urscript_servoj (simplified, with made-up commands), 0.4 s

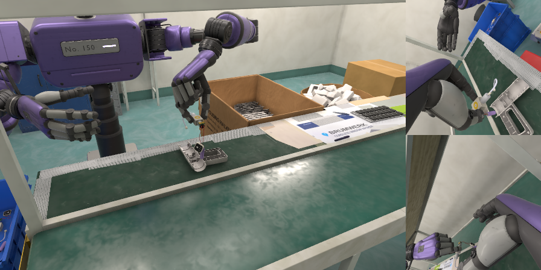R joints 28 28 -18 134 55 -49 93, 660 -47 291, 1 100 3, 99 0 -16, 168, tips 26 -18 216, 37 182 218, 7 183 219, -22 184 213, -49 181 180. L joints 110 63 -90 112 -73 59 130, 741 323 208, 38 6 -92, -1 100 6, 15, tips 25 -51 217, 28 -106 219, 12 -79 110, -18 -75 98, -39 -73 89. Torso joints 301. Camera 1620 -10 651, -81 33 -49, 38 92 -1
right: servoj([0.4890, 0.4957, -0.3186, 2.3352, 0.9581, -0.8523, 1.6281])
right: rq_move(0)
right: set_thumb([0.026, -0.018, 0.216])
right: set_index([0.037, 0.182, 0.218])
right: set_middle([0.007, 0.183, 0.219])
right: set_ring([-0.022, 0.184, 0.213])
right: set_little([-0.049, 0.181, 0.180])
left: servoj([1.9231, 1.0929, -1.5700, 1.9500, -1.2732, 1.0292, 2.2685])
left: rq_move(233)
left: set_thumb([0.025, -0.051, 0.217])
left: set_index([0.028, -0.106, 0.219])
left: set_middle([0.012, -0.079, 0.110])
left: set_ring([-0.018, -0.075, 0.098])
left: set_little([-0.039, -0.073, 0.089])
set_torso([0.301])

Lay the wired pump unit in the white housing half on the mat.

right: servoj([0.4891, 0.4961, -0.3181, 2.3357, 0.9573, -0.8537, 1.6297])
left: servoj([1.9149, 1.0744, -1.5698, 1.9733, -1.3150, 0.9804, 2.3301])
left: rq_move(255)
left: set_thumb([0.027, -0.068, 0.214])
left: set_index([0.030, -0.090, 0.214])
left: set_ring([-0.018, -0.076, 0.097])
left: set_little([-0.038, -0.073, 0.089])
